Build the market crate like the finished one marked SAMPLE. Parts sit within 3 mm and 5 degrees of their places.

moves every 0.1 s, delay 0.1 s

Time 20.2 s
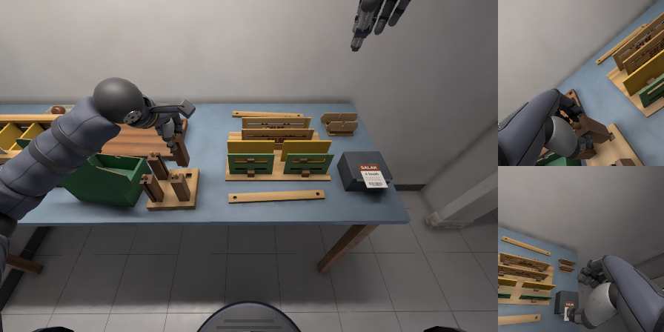C551 R543538347500600500539500592048t515516624i521578625m504579625r488579622l472581609e602504284 L451598352500600501487500401025t515475624i521435625m504435626r488441622l472439609e386583289 E500552

L510440479499528500500
L510440479499529500500
L510443480499529500500
L510448481500527499500
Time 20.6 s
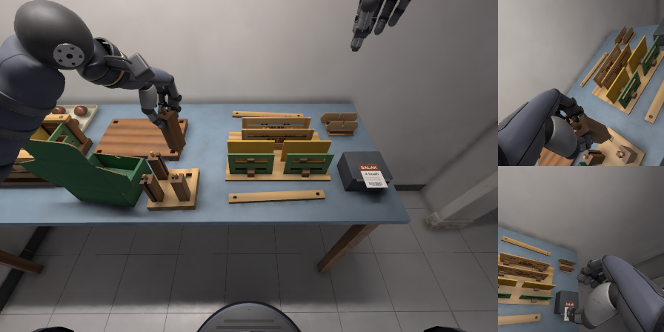C551 R543537347500600500539500592048t515516624i521578625m504579625r488579622l472581609e602504284 L455572344499600500448500414025t515475624i521435625m504435626r488441622l472439609e386571295 E500552

L508459484500522499500
L505472489499515500500e506483509
L503484494499509500500e500487503
hold
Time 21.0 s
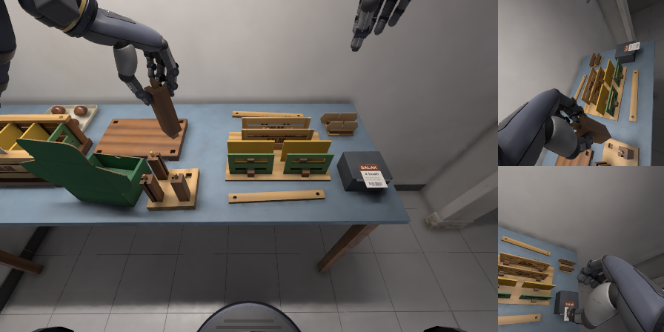C551 R543538347500600500539500592048t515516624i521578625m504579625r488579622l472581609e602504284 L458557337500600500426500433025t515475624i521435625m504435626r488441622l472439609e389564299 E500552

L500499499
hold
hold
B500500502
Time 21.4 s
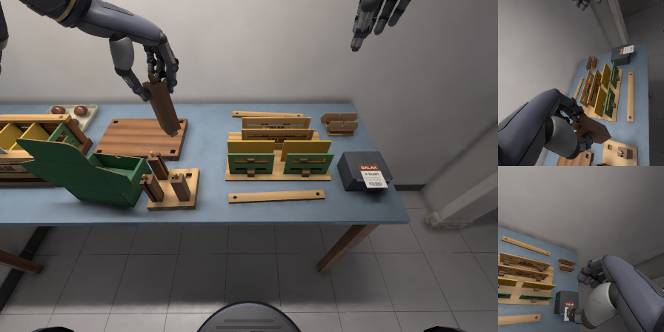C551 R543537347500600500539500592048t515516624i521578625m504579625r488579622l472581609e602504284 L459556337500600500425500434025t515475624i521435625m504435626r488441622l472439609e389563299 E500552

B500500510
B500500521
R498499500 B500500532
B500500542
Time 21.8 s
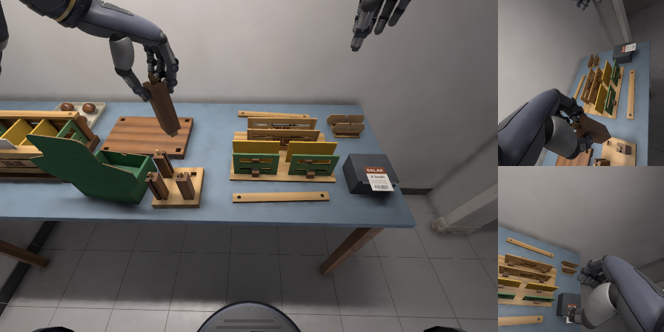C551 R543537347500600500539500592048t515516624i521578625m504579625r488579622l472581609e602504284 L459556337500600500425500434025t515475624i521435625m504435626r488441622l472439609e388563299 E500552

L498500500 B500500551
R499500500 B500500559
R499500500 L499499499 B500500565
B500500571
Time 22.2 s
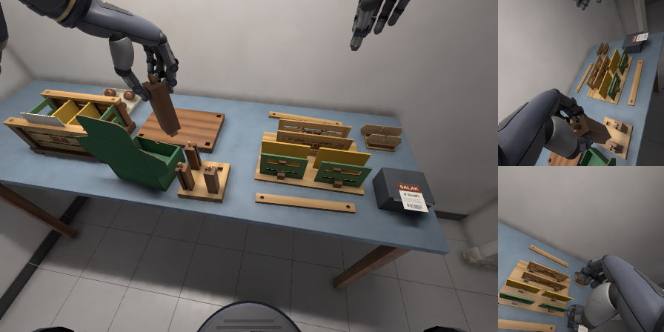C551 R542537347500600500539500592048t515516624i521578625m504579625r488579622l472581609e602504284 L458556337500600500425500434025t515475624i521435625m504435626r488441622l472439609e388563298 E500552

B500500575
L499500499 B500500578
B500500579
B500500579
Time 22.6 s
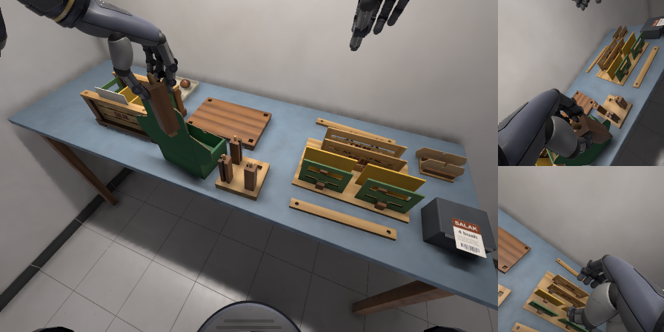C551 R542537347500600500539500592048t515516624i521578625m504579625r488579622l472581609e602504284 L458556337500600500425500434025t515475624i521435625m504435626r488441622l472439609e388563298 E500552

B500500578
B500500575
B500500569
B500500563
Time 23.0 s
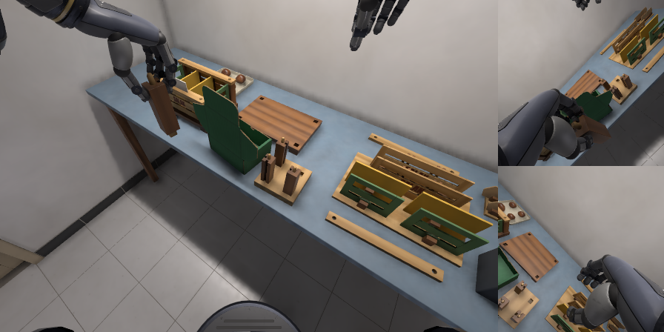C551 R542537347500600500539500592048t515516624i521578625m504579625r488579622l472581609e602504284 L458556337500600500425500434025t515475624i521435625m504435626r488441622l472439609e388563298 E500552

L501499500 B500500556
B500500548
B500500538
R501500499 L501500500 B500500528
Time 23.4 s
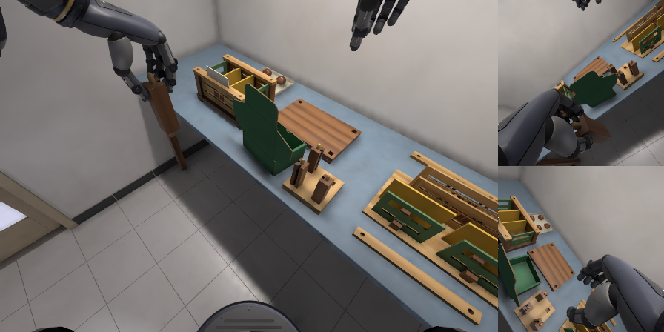C551 R542537347500600500539500592048t515516624i521578625m504579625r488579622l472581609e602504284 L458556337500600500425500434025t515475624i521435625m504435626r488441622l472439609e389563298 E500552

R502500499 L502500500 B500500517
hold
L502499500
hold
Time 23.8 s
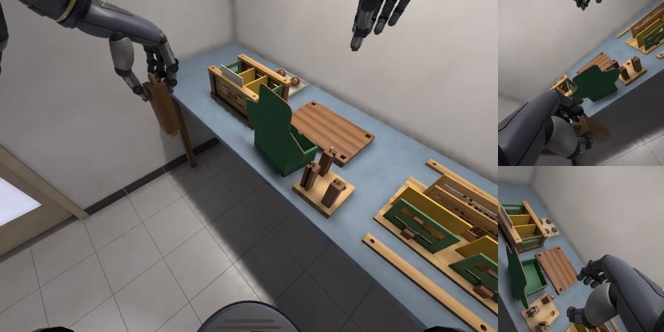C551 R543537347500600500539500592048t515516624i521578625m504579625r488579622l472581609e602504284 L459556337500600500425500434025t515475624i521435625m504435626r488441622l472439609e389563299 E500552

hold
hold
hold
R500510500500504500500
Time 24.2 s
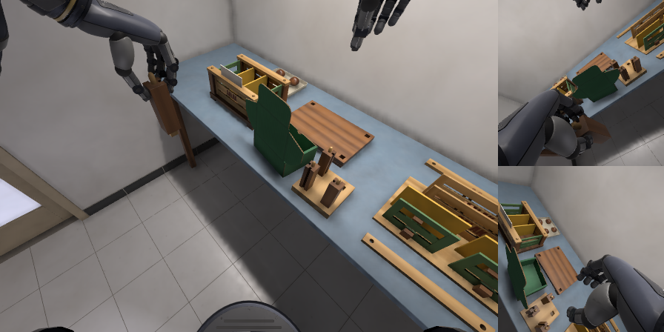C551 R543537347500600500539500592048t515516624i521578625m504579625r488579622l472581609e602504284 L459556337500600500425500434025t515475624i521435625m504435626r488441622l472439609e389563299 E500552

R500523500500509500500
R500538500500513500500
R500550500500516500500e494508513
R499558500499516500500e492511517 Lm501508497
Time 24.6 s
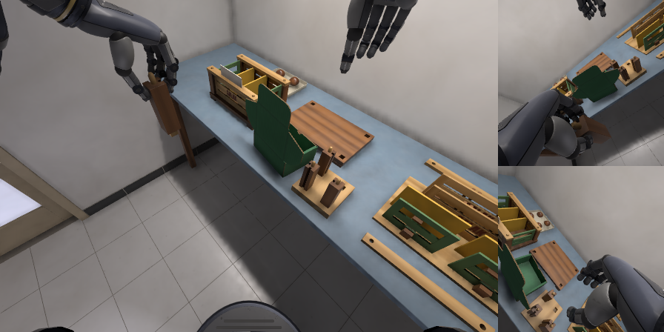C551 R543553347500600500556500583048t515516624i521578625m504579625r488579622l472581609e601506288 L459556337500600500425500434025t515475624i521435625m504435626r488441622l472439609e388563299 E500552

R499561500499514500500e492514519
R500563499500511500500e492518520
R501563499500509500500e493522521
R500563500500507500500e492524521
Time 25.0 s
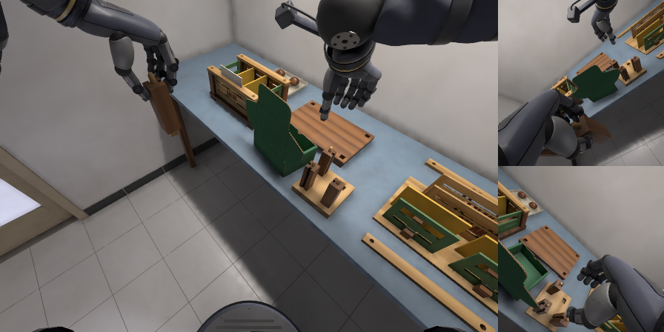C551 R543580347500600500569500572048t515516624i521578625m504579625r488579622l472581609e597514297 L459556337500600500425500434025t515475624i521435625m505435626r488441622l472439609e389563299 E500552

R500563500500505500500e491526521
R500563500e491529520
R500562500500501500500e492530518
R500556499e491529516
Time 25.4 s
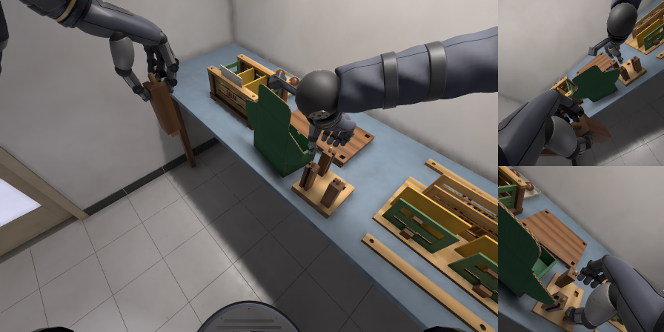C551 R543608347500600499573500569048t515516624i521578625m504579625r488579622l472581609e593526306 L459556337500600500425500434025t515475624i521435625m505435626r488441622l472439609e389563299 E500552

R500548499e492526513
R500535500e494520509
R500522500e497512505
R500510500
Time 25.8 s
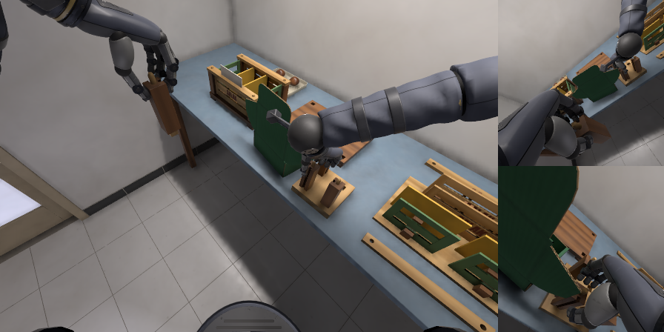C551 R542624347500600499573500569048t515516624i521578625m504579625r488579622l472581609e590535310 L459556337500600500425500434025t515475624i521435625m505435626r488441622l472439609e389563299 E500552

hold
hold
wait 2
Rt500504500i500496500m500496500r500496500l500495500
Rt500505500i500495500r500495500
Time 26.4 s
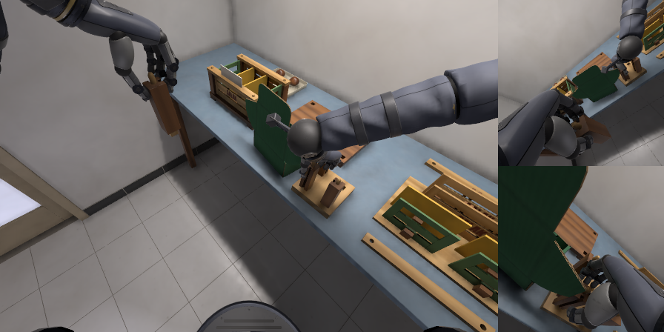C551 R543625347500600499573500568046t515516624i521578625m504578625r488578622l472580609e590536310 L459556337500600500425500434025t515475624i521435625m505435626r488441622l472439609e389563299 E500552

Rt500505500i500495500m500496500r500495500l500495500
Rt500504500i500495500m500496500r500495500l500495500
Rt500504500i500495500m500496500r500495500l500495500
Rt500504500i500495500m500496500r500495500l500495500
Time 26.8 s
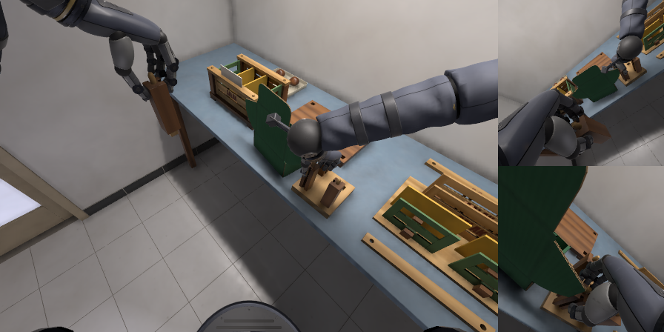C551 R543625347500600500573500568034t515522624i521571625m504572625r488571622l472572609e590536310 L459556337500600500425500434025t515475624i521435625m505435626r488441622l472439609e389563299 E500552

Rt500504500i500495500m500496500r500495500l500495500
Rt500504500i500495500m500496500r500495500l500495500
Rt500505500i500499500m500496500r500495500l500495500
Rt500499500m500496501r500495500l500495500
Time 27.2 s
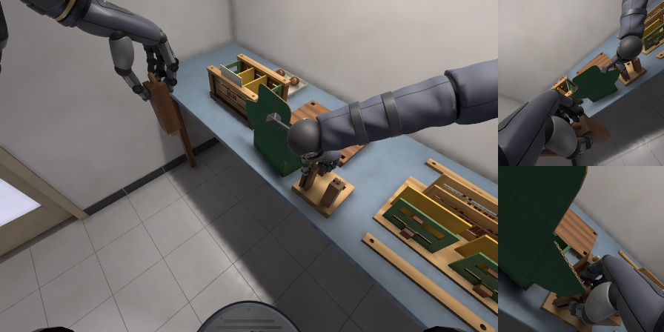C551 R543625347500600500573500568028t515525625i521567626m504568625r488565622l472566609e590536310 L459556337500600500425500434025t515475624i521435625m505435626r488441622l472439609e389563299 E500552

Rt500504499i500497499m499500500l500497500
Rt501511497i500493498m500499499
Rt501518495i500490498m500497498
Rt501518495i500490497m501496498
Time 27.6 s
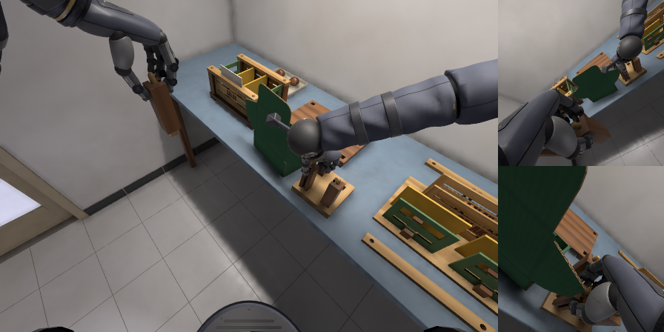C551 R543625347500600499573500568026t515527624i521567625m504568625r488562622l472563609e590536310 L459556337500600500425500434025t515475624i521435625m505435626r488441622l472439609e389563299 E500552

R500498499i499489497m500495498
R499490499
R499478500
R500466500
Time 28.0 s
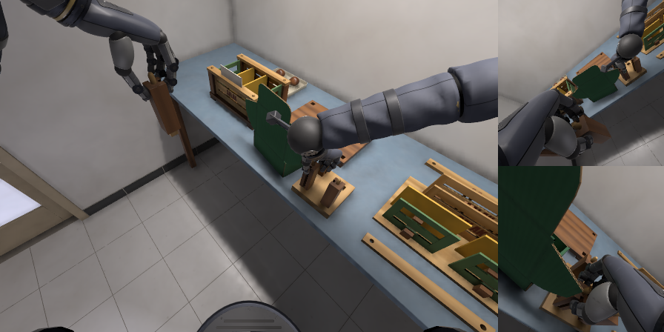C551 R542620347500600500573500568025t515527624i521567625m504567625r488562622l472563609e591533309 L459556337500600500425500434025t515475624i521435625m505435626r488441622l472439609e389563299 E500552

R500455500e507475488
R500445499e507470485
R500439499e507469483
R501437500e507470481
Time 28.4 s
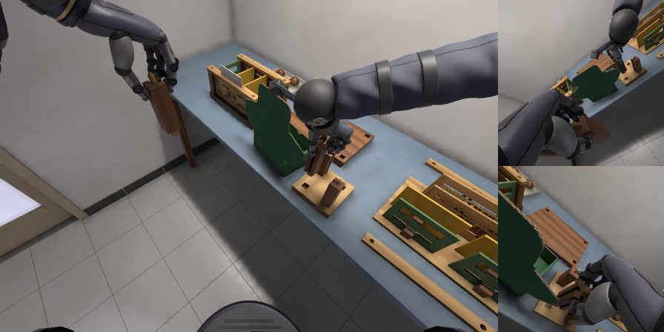C551 R542598347500600500573500568025t515527624i521567625m504567625r488561622l472563609e595521303 L459556337500600500425500434025t515475624i521435625m505435626r488441622l472439609e389563299 E500552

R505440504e507475481
R521459517e514489484
R538481532500501500500e520503488
R548501540e520512492
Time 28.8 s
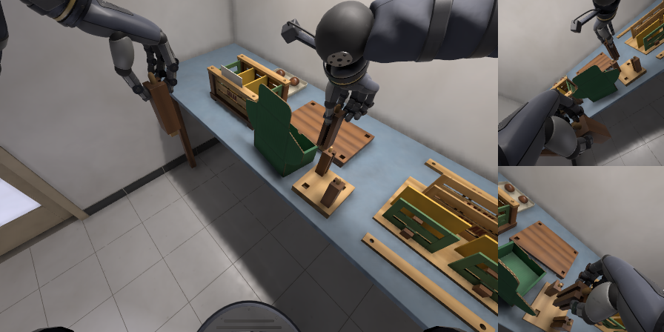C551 R551579354500600500573500568025t515527624i521567625m504567625r488561622l472563609e601516296 L459556337500600500425500434025t515475624i521435625m505435626r488441622l472439609e389563299 E500552

R549512541500501500500e517516495
R548517539e513517498
R547519538e510517501
R547520539501501500500e506518504
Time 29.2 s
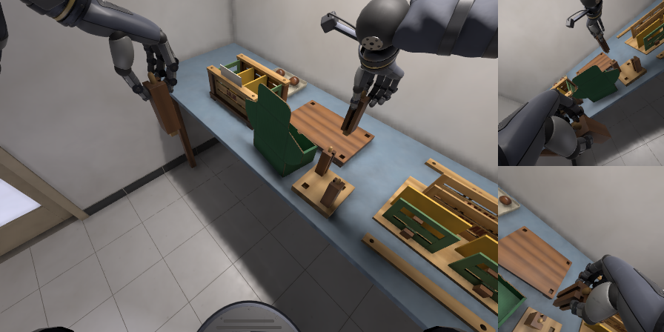C551 R572585371500600499574501567025t515527624i521567625m504567625r488561622l472563609e606523295 L459556337500600500425500434025t515475624i521435625m505435626r488441622l472439609e389563299 E500552

R547523539e502518507
R546525538501501500500
R546526538501501499500
R544529537501501499500
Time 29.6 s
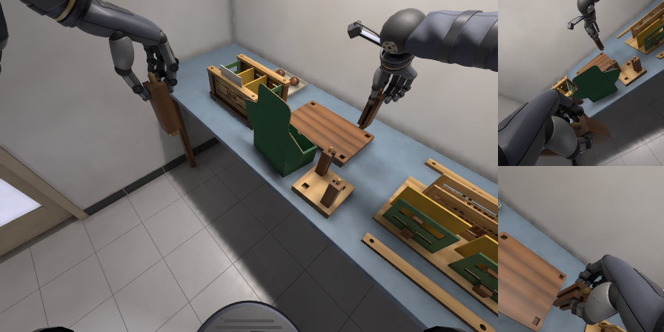C551 R592596388500600499575501566025t515527624i521567625m504567625r488561622l472563609e606532299 L459556337500600500425500434025t515475624i521435625m505435626r488441622l472439609e388563299 E500552

R541532535
R535535530
R527536523
R515531513501501499500e487522512 Lt502483496i499509498
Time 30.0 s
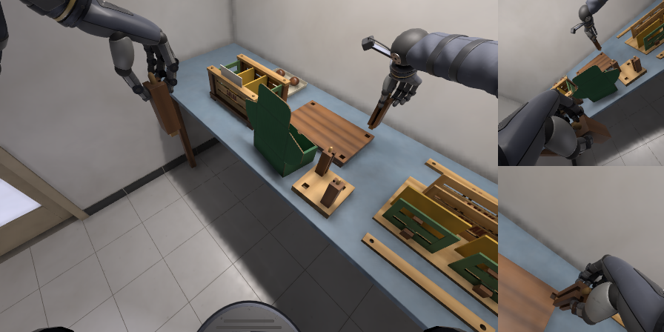C551 R608610401500600499575501566025t515527624i521567625m504567625r488561622l472563609e600544306 L459556337500600500425500434025t515475624i521435625m505435626r488441622l472439609e388563298 E500552

R504523505e491511507
R498512501501500500500
hold
hold
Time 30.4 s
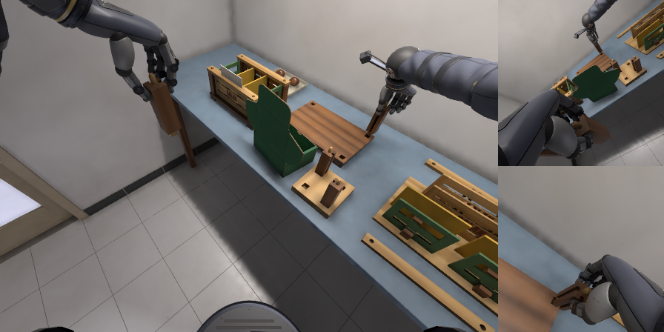C551 R609617402500600499576500565025t515527624i521567625m504567625r488561622l472563609e598548308 L459556337500600500425500434025t516474624i520434626m505435626r488441622l472439609e389563299 E500552

hold
R500504501502500500500
R500507502503500501500
R500507501
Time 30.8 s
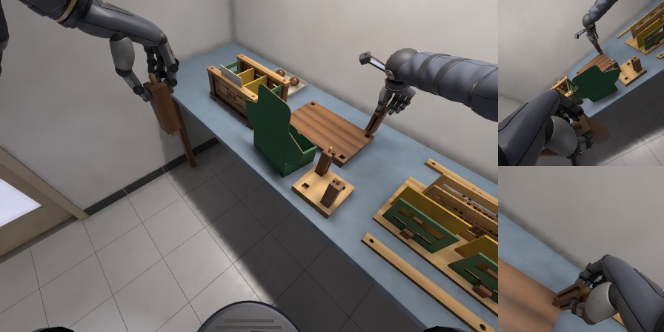C551 R609618403500600502576499565025t515527624i521567625m504567625r488561622l472563609e599548307 L459556337500600500425500434025t516474624i520434626m505435626r488441622l472439609e388563299 E500552

hold
R500502500
R500503499
R500505499 Lt500484496i500511497m500508496
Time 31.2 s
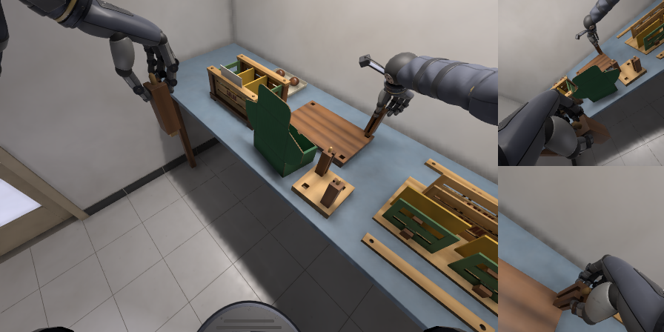C551 R609620403499600502576499565025t515527624i521567625m504567625r488561622l472563609e599549307 L459556337500600500425500434025t516474624i520434626m505435626r488441622l472439609e388563299 E500552

R500506500
R500506500
R500506500
R500507500
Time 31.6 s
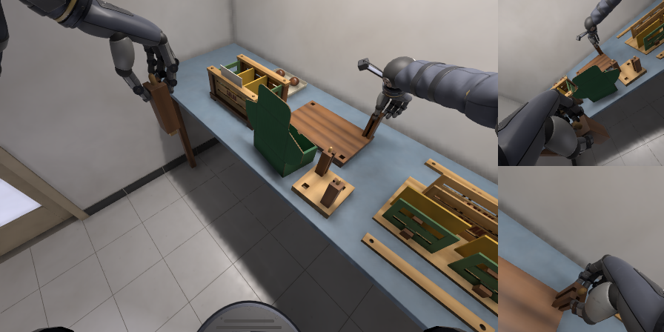C551 R609622403499600502576499565024t515528624i521566625m504567625r488561622l472563609e598551308 L459556337500600500425500434025t516475624i521435626m504435625r488441622l472439609e388563299 E500552

R500507500
hold
R500501500
Rt502515496i500489497m501495498
